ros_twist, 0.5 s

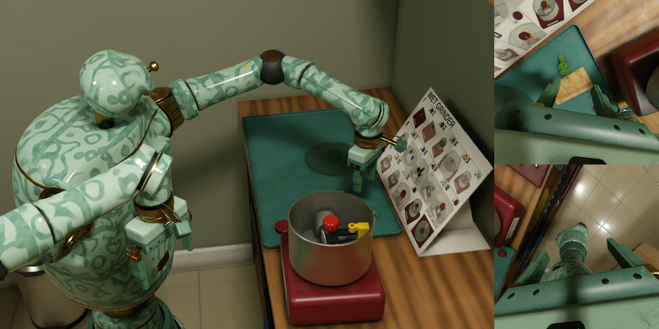R 311 -228 327, 1 0 -100, -29 -96 0, 110. L 578 357 152, -1 -1 -100, -33 -94 1, 58. Base. Camera 767 -914 1091, -31 76 -57, 94 34 -6

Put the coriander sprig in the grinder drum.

right_twist: {linear: {x: 0.000, y: 0.000, z: 0.000}, angular: {x: 0.00, y: 0.00, z: 0.00}}
right_gripper: {position: 0.110}
left_twist: {linear: {x: 0.021, y: 0.079, z: -0.123}, angular: {x: 0.00, y: 0.00, z: 0.67}}
left_gripper: {position: 0.058}
cmd_vel: {linear: {x: 0.000, y: 0.000}, angular: {z: 0.000}}
